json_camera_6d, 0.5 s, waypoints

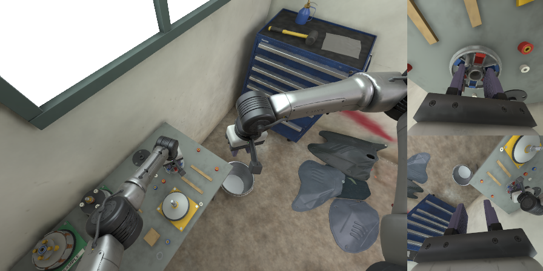R 113 39 534, -1 52 86, -97 21 -13, 35. L -147 132 846, 0 51 86, -91 35 -21, 38. Base. Head -24 59. Camera 824, 0 -52 -85
{"right": {"position": [0.113, 0.039, 0.534], "rotation": [0.250, 0.829, -0.499, -0.968, 0.211, -0.135], "gripper": 0.035}, "left": {"position": [-0.147, 0.132, 0.846], "rotation": [0.407, 0.784, -0.468, -0.913, 0.348, -0.210], "gripper": 0.038}, "base": [0.000, 0.000, 0.000], "head": [-0.419, 1.025]}

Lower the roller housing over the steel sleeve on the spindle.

{"right": {"position": [0.113, 0.039, 0.534], "rotation": [0.250, 0.829, -0.500, -0.968, 0.211, -0.135], "gripper": 0.035}, "left": {"position": [-0.147, 0.131, 0.841], "rotation": [0.407, 0.784, -0.468, -0.913, 0.349, -0.210], "gripper": 0.022}, "base": [0.000, 0.000, 0.000], "head": [-0.419, 1.025]}
